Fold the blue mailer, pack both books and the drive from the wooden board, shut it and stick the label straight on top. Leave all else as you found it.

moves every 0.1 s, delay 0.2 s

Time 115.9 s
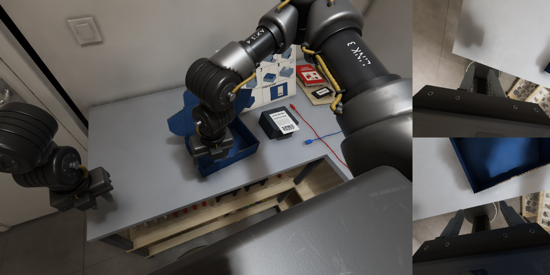C554 R503634325498600503595501532080e549538354 L430634293499600503588499547030e377538283

B500500440
B500500434
R501499500 B500500429
B501500426
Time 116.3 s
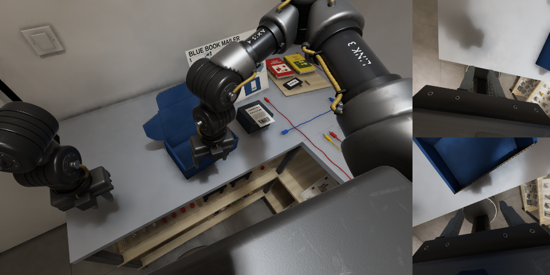C554 R504634325498600503595501532080e549538354 L430634293499600503588500547030e377538283

B501500421
B500500417
L501500500 B500500415
R501500499500501500500 B500500413
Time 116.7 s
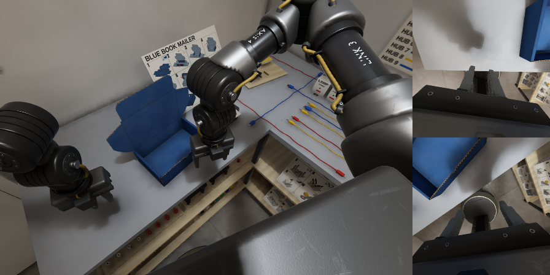C554 R504634325498600503595501532080e550538354 L430634293499600503588500547030e377538284

B500500411
B500500411
B501500410
B501500410
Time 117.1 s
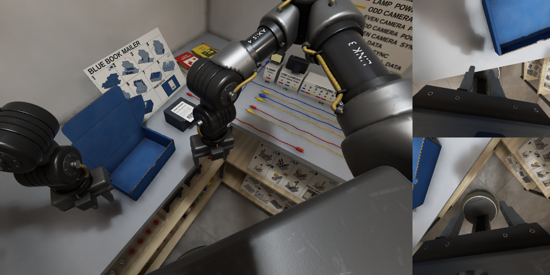C554 R504634325498600503595501531080e554538352 L430634293499600503588500547030e379538288

B500500411
B500500411
B500500414
B501500417
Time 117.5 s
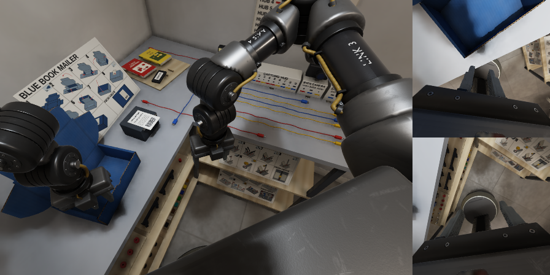C554 R504634325498600503595501531080e550538353 L430634293499600503588500547030e377538283

B500500420
B500500424
B500500428
B501500432
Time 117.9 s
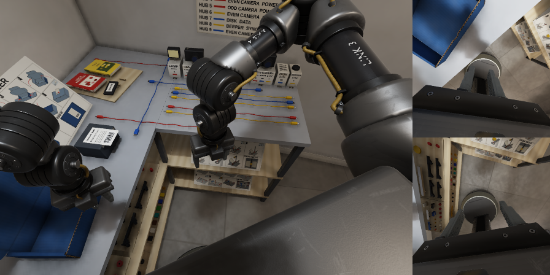C554 R504634325498600503595501531080e550538354 L430634293499600503588500547030e377538283

B500500438
R499500500 B500500442
B500500449
B501500455
